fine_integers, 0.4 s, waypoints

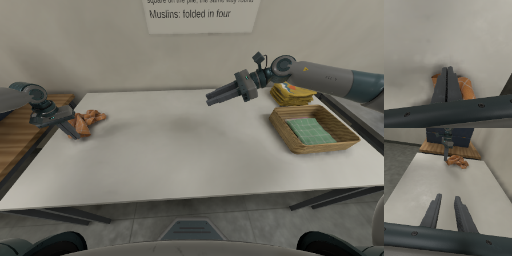R 573 -71 249, 2 88 -47, 100 -2 0, 31. L 542 590 43, 1 1 -100, -48 88 0, 1. Base. Head 0 49. Camera 133 1 576, 66 0 -75, 0 -100 0
57265,-7145,24919,-15807,-15492,-9450,3092,54204,59038,4253,-7743,30368,52,136,0,0,0,-7,8503

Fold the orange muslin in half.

57318,-7181,24944,-15813,-15491,-9444,3092,53404,59038,6653,-7906,30436,-35,0,0,50,2,-7,8476
